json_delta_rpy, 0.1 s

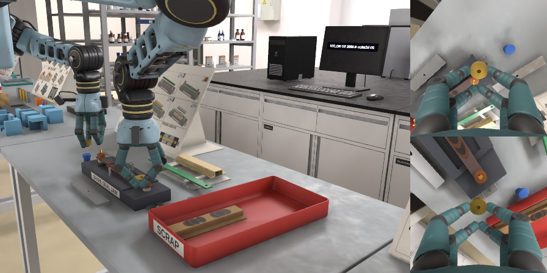R 311 -174 930, 0 0 -100, 80 -59 0, 22, tips 19 -20 131, 19 19 130, -19 6 127, -19 -6 127. L 341 142 937, 0 0 -100, 64 77 0, 22, tips 18 20 131, 19 -19 131, -19 -5 127, -19 6 127. Base. Camera -53 -843 1232, 60 75 -27, 78 -62 0

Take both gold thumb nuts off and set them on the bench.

{"right": {"position": {"x": -4.7, "y": -0.8, "z": -2.8}, "rotation": {"roll": 0.0, "pitch": 0.0, "yaw": -12.5}, "grip": 0.06, "thumb": {"thumb_x": 0.0, "thumb_y": -1.1, "thumb_z": 0.3}, "middle": {"middle_x": 0.0, "middle_y": 1.3, "middle_z": 0.1}}, "left": {"position": {"x": -8.9, "y": 6.9, "z": -5.4}, "rotation": {"roll": -0.4, "pitch": 0.0, "yaw": -7.4}, "grip": 0.07, "index": {"index_x": 0.0, "index_y": -1.0, "index_z": 0.0}, "ring": {"ring_x": 0.0, "ring_y": 1.2, "ring_z": 1.1}}}
